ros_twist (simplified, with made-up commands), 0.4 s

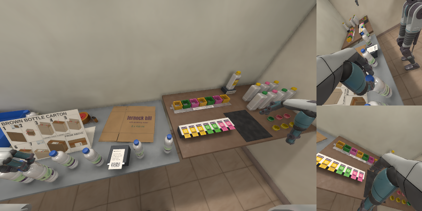R 392 -504 1153, 0 0 -100, 100 0 0, 119, tips 21 -14 152, 30 130 154, 6 130 155. L 261 605 1012, 0 0 -100, -37 93 0, 18, tips 21 -39 153, 34 -76 155, 8 -79 154. Base. Head 0 46. Camera 134 2 1531, 70 0 -72, 0 -100 0

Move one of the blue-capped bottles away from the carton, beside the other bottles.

right_twist: {linear: {x: 0.000, y: 0.000, z: 0.000}, angular: {x: 0.00, y: 0.00, z: 0.00}}
right_gripper: {position: 0.119}
right_thumb: {thumb_x: 0.000, thumb_y: 0.000, thumb_z: 0.000}
right_index: {index_x: 0.000, index_y: 0.000, index_z: 0.000}
right_middle: {middle_x: 0.000, middle_y: 0.000, middle_z: 0.000}
left_twist: {linear: {x: -0.001, y: 0.000, z: -0.034}, angular: {x: 0.00, y: 0.00, z: 0.00}}
left_gripper: {position: 0.003}
left_thumb: {thumb_x: 0.000, thumb_y: 0.000, thumb_z: 0.000}
left_index: {index_x: 0.000, index_y: 0.000, index_z: 0.000}
left_middle: {middle_x: 0.000, middle_y: 0.000, middle_z: 0.000}
cmd_vel: {linear: {x: 0.000, y: 0.000}, angular: {z: 0.000}}
head: {pan: 0.00, tilt: 0.00}
